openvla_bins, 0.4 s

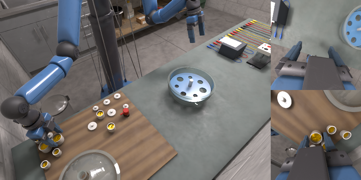R -338 203 663, 22 65 73, -4 75 -66, 52. L 353 -303 887, 32 81 50, -70 55 -44, 94. Base. Camera 663, -5 -66 -75

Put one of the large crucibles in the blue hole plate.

128 130 130 128 128 128 94 128 128 128 128 128 128 255 128 128 128
